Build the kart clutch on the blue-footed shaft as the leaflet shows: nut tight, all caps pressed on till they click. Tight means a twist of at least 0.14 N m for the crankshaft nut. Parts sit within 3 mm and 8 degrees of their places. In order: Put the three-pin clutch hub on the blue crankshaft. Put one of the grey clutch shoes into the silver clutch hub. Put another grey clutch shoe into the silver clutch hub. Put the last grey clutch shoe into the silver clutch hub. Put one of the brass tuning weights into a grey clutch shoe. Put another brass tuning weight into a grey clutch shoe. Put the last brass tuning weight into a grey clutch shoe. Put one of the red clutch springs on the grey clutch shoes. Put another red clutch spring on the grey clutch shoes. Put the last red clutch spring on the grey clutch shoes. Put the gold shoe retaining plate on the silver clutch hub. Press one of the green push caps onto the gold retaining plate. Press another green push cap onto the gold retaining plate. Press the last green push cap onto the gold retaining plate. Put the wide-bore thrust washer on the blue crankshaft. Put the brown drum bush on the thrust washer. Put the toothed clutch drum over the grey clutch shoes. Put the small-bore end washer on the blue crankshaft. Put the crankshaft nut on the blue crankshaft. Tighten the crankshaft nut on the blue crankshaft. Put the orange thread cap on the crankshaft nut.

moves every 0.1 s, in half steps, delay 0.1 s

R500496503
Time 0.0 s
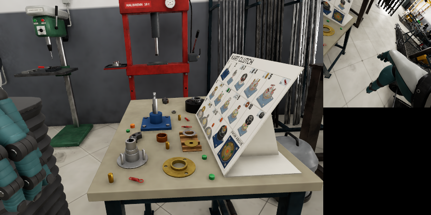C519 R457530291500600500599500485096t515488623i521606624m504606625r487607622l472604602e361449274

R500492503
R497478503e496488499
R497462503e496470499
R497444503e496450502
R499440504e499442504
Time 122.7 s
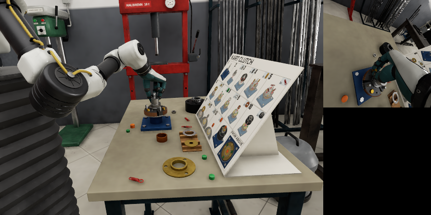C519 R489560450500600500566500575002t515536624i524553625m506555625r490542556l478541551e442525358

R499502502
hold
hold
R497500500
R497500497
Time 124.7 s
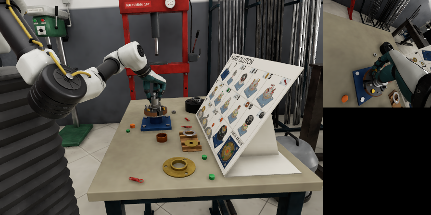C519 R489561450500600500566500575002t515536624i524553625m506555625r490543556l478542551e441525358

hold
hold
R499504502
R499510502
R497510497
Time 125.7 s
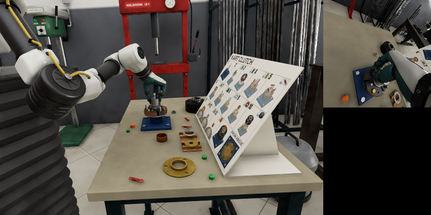C519 R489563449500600500566500575002t515536624i524553625m507555625r490543556l478542551e441525358

R499498504
hold
hold
Rt501504499i499498499m500497499
Rt500501500i500499500m500499500
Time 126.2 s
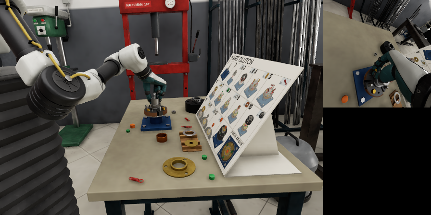C519 R489563450500600499566501575003t515536624i524553625m507555625r490543556l478542551e440526359

Rt500498500i500502500m500502500
Rt500496500i500504500m500504500
hold
hold
Rt500502500
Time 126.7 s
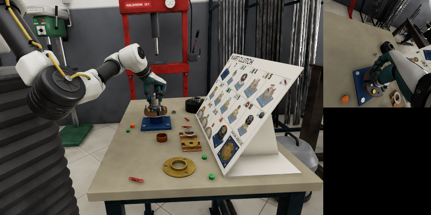C519 R489563450500600500566500575011t515532624i524557625m507559625r490543556l478542551e440526359

hold
R499488502
R499470502
R492452506500504500500
R481446516500512500500i500501500m500502500
R467454524501522498500t500499500i500504500r500500503l500500503
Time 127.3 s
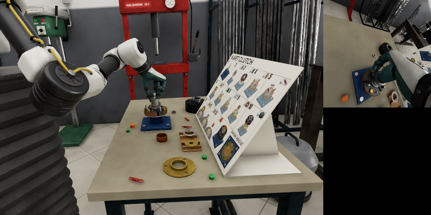C519 R488556450500600500568500573009t515534624i524557625m507560625r490543556l478542551e443525359

R451474524500534500500r500499504l501498505
R437490515500544500500r500496505l501497504
R433498474499552502500t500499500r500498505l501498504
R434500426497560500500r500501504l500499504
R448500388497564500500r500501503l500500503
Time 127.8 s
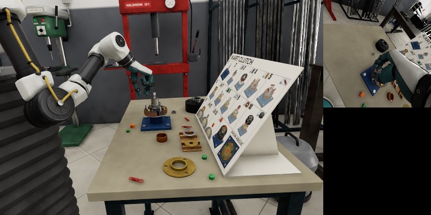C519 R474553448500600500590500543013t515533624i524561625m507561626r490541563l479539558e419542374

R464500381498560499500r500500502
R488498390498550499500
R506498406497538500500r500499501
R515498426497528500500
R514498446499520502500
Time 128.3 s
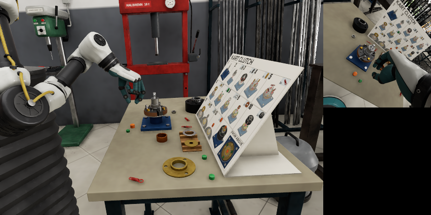C519 R472553423500600500600500506013t515533624i524561625m507561626r490540566l478539559e424529348

R507498470499512502500
R501498490
R497498503500502500500
R495498506
hold
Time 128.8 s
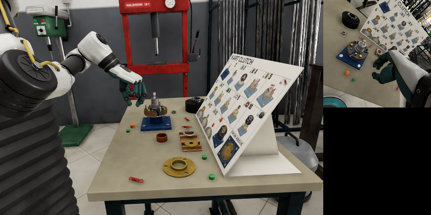C519 R473552419500600500600500501013t515533624i524561625m507561626r490540566l478539559e435516339

hold
Rt500499501i500501501
Rt500492502i499510502m499494495
Rt500477503i497526503m498483479
Rt500464500i494536499m499484464
Rt500465497i495532496m500491459
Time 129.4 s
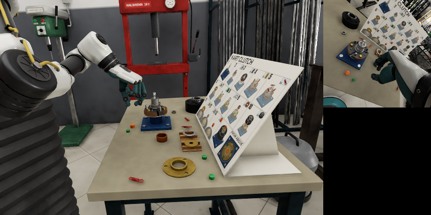C519 R473553419500600500600500501040t515510627i521587628m505545603r490540566l478539559e435517340

Ri496519496m501500474
Rt500490497i496508497m501500488
Rm500500496
hold
B500499498
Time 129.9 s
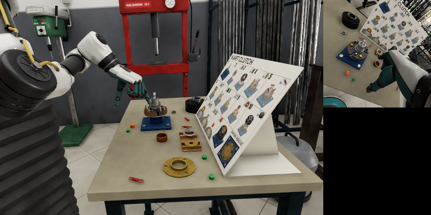C519 R473553419500600500600500501070t515488623i515603625m506544575r490540566l478539559e435517340

B499495489
B498490474
B497484457
B496478442
B495474433
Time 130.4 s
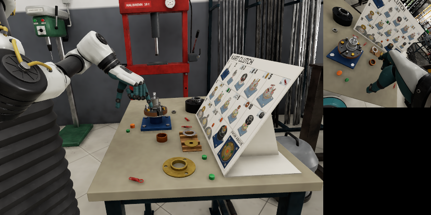C519 R476553406500600500600500492070t515488623i515603625m506544575r490540566l478539559e432516327

B494472428
B494473428
B494475434
B495479443
B497484456
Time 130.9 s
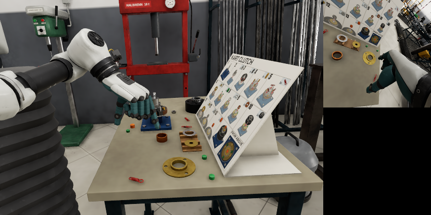C519 R482553363500600501594500466070t515488623i515603625m506544575r490540566l478539559e418517302

B498490472
hold
hold
hold
Ri500502499
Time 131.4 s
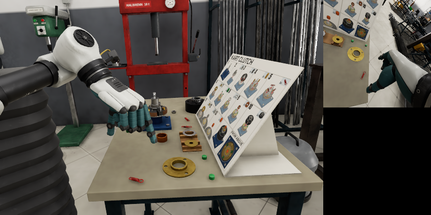C519 R481552355500600500592500461070t515488623i515603624m506544575r490540566l478539559e415517298

hold
hold
hold
hold
hold
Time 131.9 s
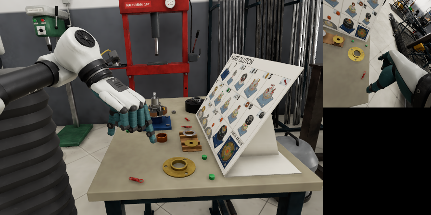C519 R481553355500600500592500462069t515488623i515601625m506544575r490540566l478539559e415517297

R499528504t500504501i500499500
R499562502t500516501i500489500
R496592499500502500500t500517498
R496598499t500514494i500493498
R496588499t501511487i500491487
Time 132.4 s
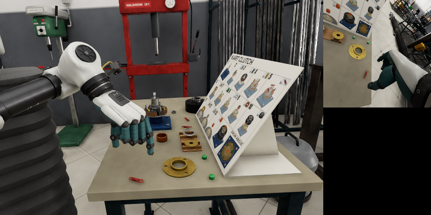C519 R480567355500600500592501461045t515506621i515590625m506544575r490540566l478539559e401529308

R499566502t501510490i500490489
R500536503t500503501i500495497m501500498r500500499l501500499
Rt500500498i501498492m500500499r500500501l501500500
Rt500502494i500501499r500500501
Rt500506492i500498499m500500499r500500499l500500499
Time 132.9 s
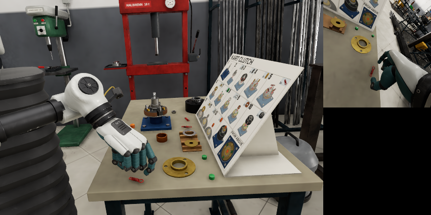C519 R480577354500600500592500461032t516514614i516579613m506544574r490540566l479539559e395532312

Rt499499499i499501499m500500501r500501500l500500501
R500506500t499499504i500497497m501500500r500500499l500501500
R501520498t500498499i500500495m500500501r500500501l500500501
R501530498
R502532501i500501498
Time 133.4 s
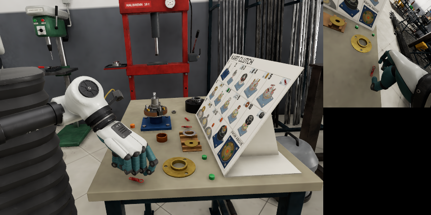C519 R480580354500600500592500461030t515515609i516578609m506544574r490540566l479539560e394532313

R500528503
R500526503
R500518503
hold
R500502503
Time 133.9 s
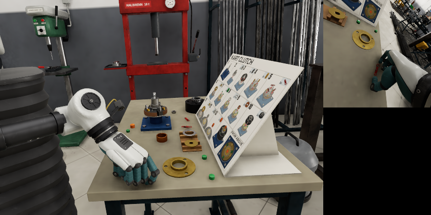C519 R480585354500600500592500461031t515515607i516579608m506544574r490540566l479539560e393534315

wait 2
R500498503t501505499i501495499
R500496503
R500494503
Rt501504499i501495500
hold
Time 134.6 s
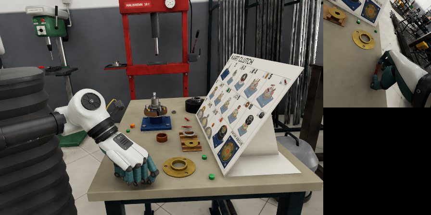C519 R481585354500600500592500461024t516520607i517574607m506544574r490540566l479539560e393534315

Rt500502500i500495500
Rt500499500i500499500
Rt500501500i500497499m500500498r500500498l500500498
Rt500502499m500500497r500500497l501500497
Rt500505499i501495499m500500497r500500497
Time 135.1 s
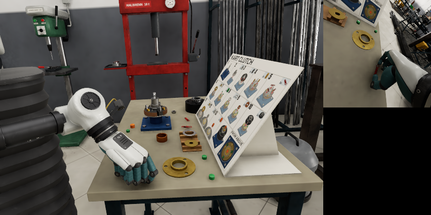C519 R480585354500600500592500461022t517521607i517571608m506544572r490540565l479539558e393534315

Rm500500497r500500497l501501497
R500492503m500500497r500500497
R502480501t500504499m500500497r500500497l500500498
R500460506m500500497r500500497l500500498
R501442511500496500500
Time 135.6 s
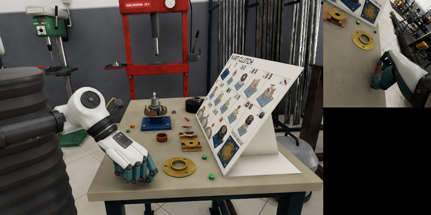C519 R481583354500600500592500461021t517521607i517571608m506544568r490540561l479540555e394533314

R498428533500484500500m500500497r500501498l500501498
R499422560499470502500
R499416585499456502500
R500410599500448500500m500501499r499501499
R499406607500444500500
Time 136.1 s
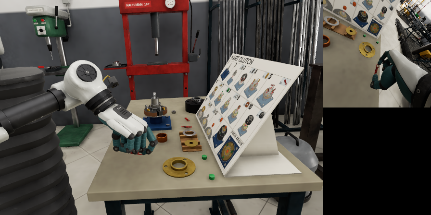C519 R480566365500600500598500482022t517521607i517571608m506544565r490541558l479541552e397538322

R499408609500444500500
R502416612500440500500
R507430619500436500500
R512450625500430500500
R515474628500428500500
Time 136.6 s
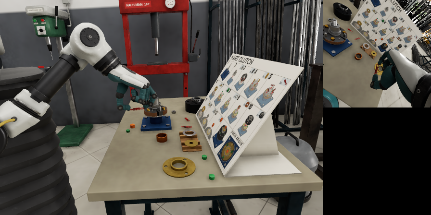C519 R481546391500600500595500530022t517521607i517571608m506545564r490541558l478541552e405546356

R518488630500426500500
R520496632500426500500
R521496633500424500500
R521498630500426500500
R519500629502426501500
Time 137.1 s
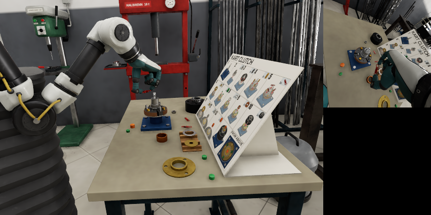C519 R487544423500600499560501580022t517521607i517571608m506545564r490541558l478541552e417541381

R519500629503426500500
R520502616503428500500
R518508594501430498500
R518516560500430500500
R518524528500428500500
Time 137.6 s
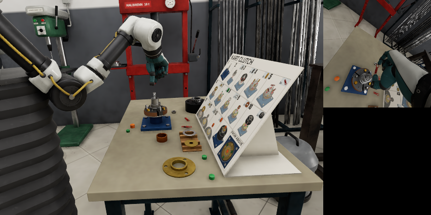C519 R492545451500600499498501600022t517521607i517571608m506545564r490541558l478541552e433531394

R520530501502428501500
R518536481502428501500
R516538475502434501500
R511540475500444500500
R506544484501462498500
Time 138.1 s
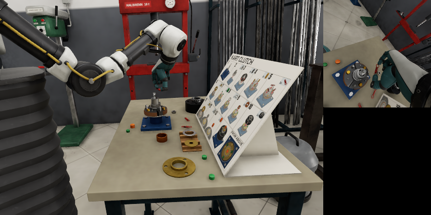C519 R497554448500600500445500584022t517521607i517571608m506545564r490541558l478541552e446523393

R502548491
R500540497500494500500
hold
R497504500
hold
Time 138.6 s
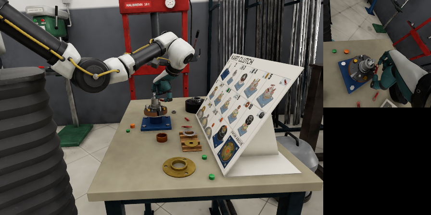C519 R497562447500600500438500578022t517521607i517571608m506545564r490541558l478541552e447522393

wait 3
R496496499
hold
R496496499
hold
hold
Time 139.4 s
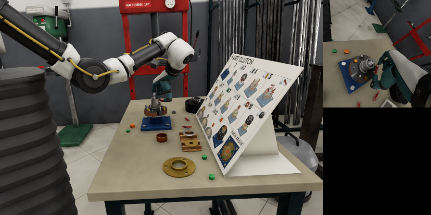C519 R497562447500600500438500578022t517521607i517571608m506545564r490541558l478541552e447523393

R496500499500506500500
R495504496500512500500
R495510496
R497510497
R497506500500502500500
hold
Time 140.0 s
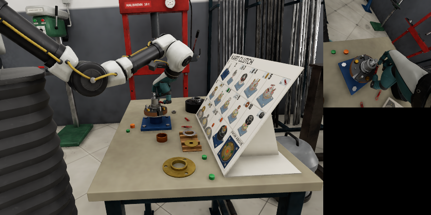C519 R497564447500600500442500582022t517521607i517571608m506545564r490541558l478541552e445524391

hold
hold
R497500500500498500500
R499502502
R499504502
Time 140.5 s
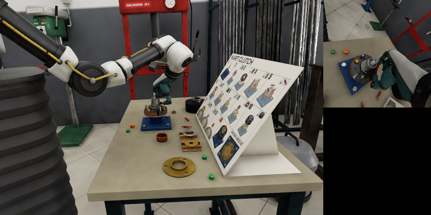C519 R497565447499600500442500582022t517521607i517571608m506545564r490541558l478541552e446524391

R499506502
R496508502
R496508502
hold
hold
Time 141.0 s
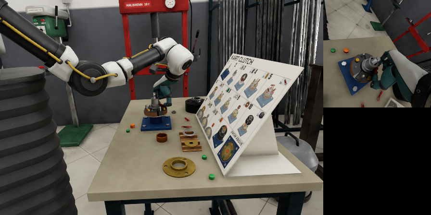C519 R497567447499600500442500582022t517521607i517571608m506545564r490541558l478541552e446524391

hold
Rt500503499i500496498r500501500
Rt500501500i500499500
Rt500499500i500501500r500499500
Rt499497500i500504500r500499500
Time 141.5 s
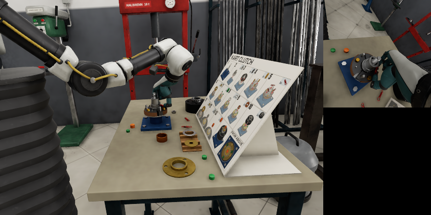C519 R497567447499600500442499582022t517521607i517571608m506545564r490542558l478541552e445524391

Rt499495500i500506500
Ri499506500m500499504r500500503l500500502
Rt500498500m500499507r500499504l500499503
Rm500499507
R498494499i500500499m500500505r500500502
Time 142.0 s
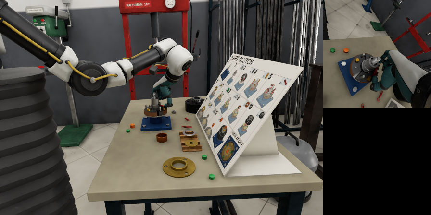C519 R497567447499600500442499581030t516516607i516578608m506544569r490540561l478540555e445524391

R498476499m500500503r500500502l500500502
R498456499m500500502r500500502
R507436495500508497500r500500502
R519432487498520499500r500500502l501500502
R543440468500540500500r500500502
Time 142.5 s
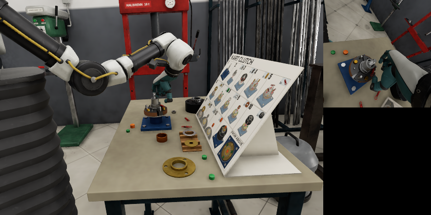C519 R498559446500600500445500583030t516516607i516578607m506543574r490540564l478540557e447524390

R567456452500556500500r500500502
R586480439500568500500l500500501
R589504439500570500500
R570540452500562500500l500499501
R547570469501550498500
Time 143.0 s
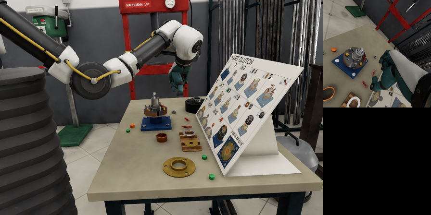C519 R517555433499600500495500600030t516516607i516578607m506543574r490540566l478539559e452525377

R523592485501538498500
R508594494500530497500
R500580497498520499500
R497562500498512499500
R497534500
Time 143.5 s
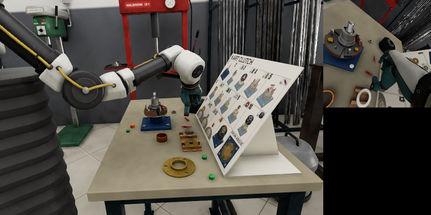C519 R521575431499600500518500598030t516516607i516578607m506543574r490540566l478539560e447529374

hold
R497500500
hold
hold
R497516497t501511499i501489500
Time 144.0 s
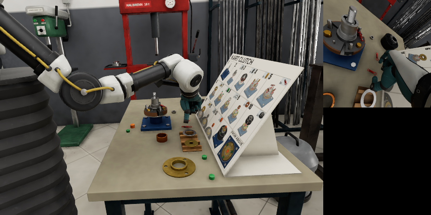C519 R521577431500600500518500598029t516516607i516577607m506543574r490540566l478539560e447530374

R495534496
R495544496t501511499i501489500
R498536499t500498500i500501500
R497522500t500499499i500500499m500500497r500500497l501501498
Rt500499500i500498500m500500501r501500500l501500500
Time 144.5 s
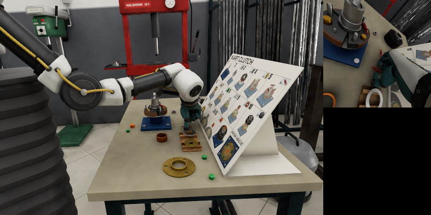C519 R521586430500600500518500598016t517525606i517568607m506543573r490540565l479539559e446530375

Rt500502500m500500501r500500501
Rt500504501l500500501
Rt500501500
Rt500502500i500497500
Rt501503499i501495500
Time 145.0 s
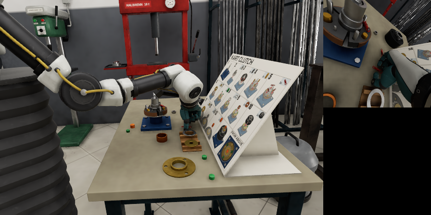C519 R520586430500600500518500598011t517528606i518564608m506543574r490540566l479539560e446530375

Rt501504500
Rt500504500i500495500
Rt500503500i500495500
Rt500503500i500495500
Rt500503500i501495500
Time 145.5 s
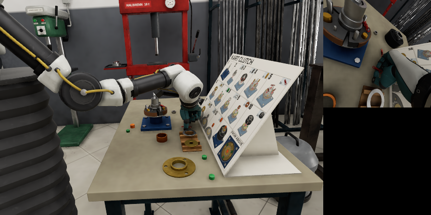C519 R520586430500600500518500598002t517533606i518557608m506543574r490540566l479539560e446530375

Rt500503500i501495500
Rt500503500i501495500
Rt500500499i500499499r500500499
Rt500502497i500497497m500500497r500500497l500500498
hold
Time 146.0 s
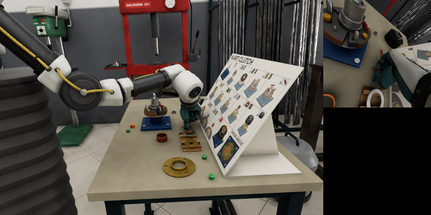C519 R520586430500600500518500598000t517534606i519554608m506543573r490540565l479539559e446530375

Rt501505498i501496498m500500497r500500497l501500497
Rt501503499m500500497r500500497
Rm500500497r500500497l501501498
Rm500500497r500500497l500500498
hold
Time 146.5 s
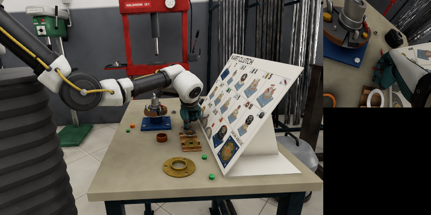C519 R520586430500600500518500598000t518535606i519553608m506544568r490540561l479540555e446530375

Rm500500497r500501498l500500498
hold
hold
R497484500m500501499r500501499l500501499
R497470500
R498448499
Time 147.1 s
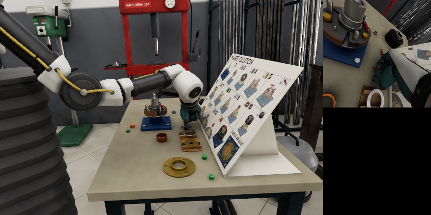C519 R520584430500600500518500598000t518535606i519553608m506544565r490541558l478540553e446530375

R498432499
R497414500
R499404502
R499398502
R497402500
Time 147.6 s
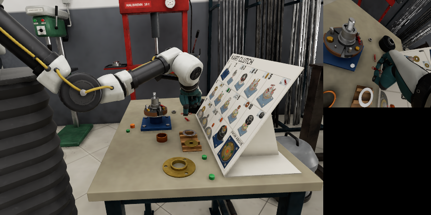C519 R521567430500600500518500598000t518535606i519553608m506545565r490542558l478541553e448529373

R497418500
R497436500
R497462500
hold
hold
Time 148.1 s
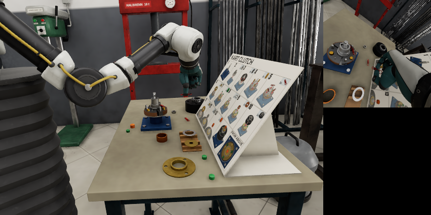C519 R520552430500600500518500598000t518535606i519553608m506545565r490542558l478541553e451527373

hold
B500501499
B501505496
B503512492
B506518488
B508524483
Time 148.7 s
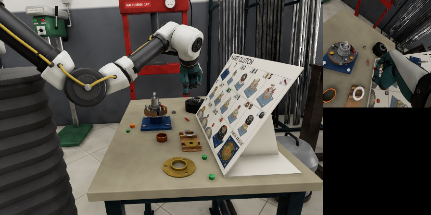C519 R520552430500600500520500598000t518535606i519553608m506545565r490542558l478541553e448527376

B509531478
B510537474
R497496500 B513542471
B515546468
B516551464
